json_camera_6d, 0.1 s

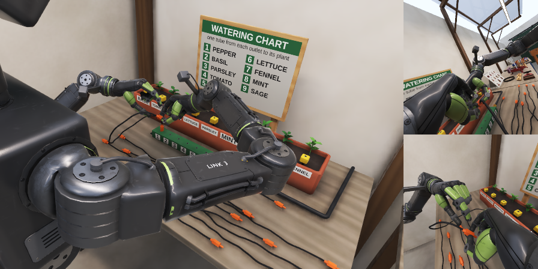R -131 -44 875, -70 68 24, -26 -55 80, 2, tips 18 34 106, 18 57 108, 6 45 63, -10 43 56, -22 41 51. L -154 -84 862, 67 72 18, -73 59 35, 23, tips 15 -20 125, 15 -73 125, 6 -43 74, -10 -40 66, -21 -39 59. Base. Camera 664, 8 -83 -56
{"right": {"position": [-0.131, -0.044, 0.875], "rotation": [-0.669, -0.495, -0.555, -0.258, -0.545, 0.798], "gripper": 0.002, "thumb": [0.018, 0.034, 0.106], "index": [0.018, 0.057, 0.108], "middle": [0.006, 0.045, 0.063], "ring": [-0.010, 0.043, 0.056], "little": [-0.022, 0.041, 0.051]}, "left": {"position": [-0.154, -0.084, 0.862], "rotation": [-0.146, 0.364, -0.920, -0.729, 0.589, 0.349], "gripper": 0.023, "thumb": [0.015, -0.020, 0.125], "index": [0.015, -0.073, 0.125], "middle": [0.006, -0.043, 0.074], "ring": [-0.010, -0.040, 0.066], "little": [-0.021, -0.039, 0.059]}, "base": [0.000, 0.000, 0.000]}

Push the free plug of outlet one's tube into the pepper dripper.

{"right": {"position": [-0.131, -0.044, 0.875], "rotation": [-0.670, -0.494, -0.553, -0.257, -0.545, 0.798], "gripper": 0.000, "thumb": [0.018, 0.038, 0.103], "index": [0.020, 0.050, 0.104], "middle": [0.007, 0.045, 0.063], "ring": [-0.010, 0.043, 0.056], "little": [-0.021, 0.041, 0.051]}, "left": {"position": [-0.154, -0.084, 0.862], "rotation": [-0.147, 0.365, -0.919, -0.729, 0.588, 0.350], "gripper": 0.023, "thumb": [0.015, -0.020, 0.125], "index": [0.015, -0.073, 0.125], "middle": [0.006, -0.044, 0.075], "ring": [-0.010, -0.041, 0.066], "little": [-0.021, -0.039, 0.059]}, "base": [0.000, 0.000, 0.000]}
